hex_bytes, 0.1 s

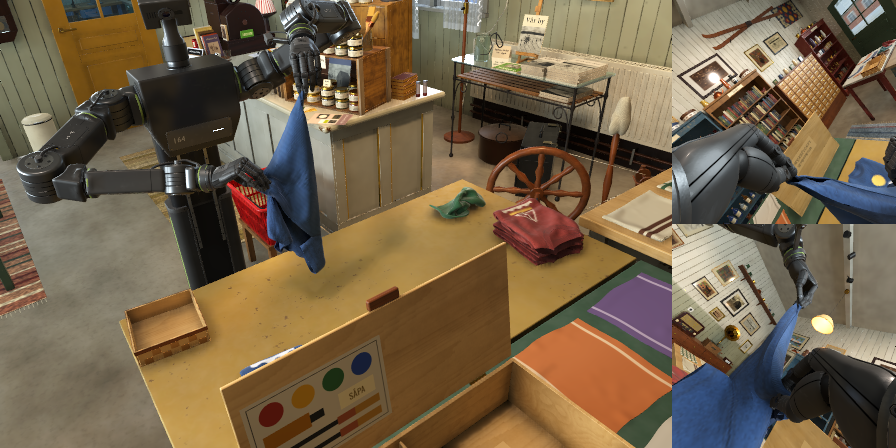R -205 516 1058, 81 58 -7, 58 -82 -5, 0, tips 14 33 104, 19 44 106, 3 40 106, -10 38 102, -23 40 92. L -100 315 1111, 3 92 -39, -8 39 92, 0, tips 10 -41 102, 18 -39 104, 3 -43 106, -11 -38 102, -23 -40 92. Base. Camera 888, -4 52 86, 100 8 0

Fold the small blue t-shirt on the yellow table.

800800800800800800FFF800800800800800800800800800800800800800800800800800800800800800FFF800800800800800800800800800800800800800800800800800800
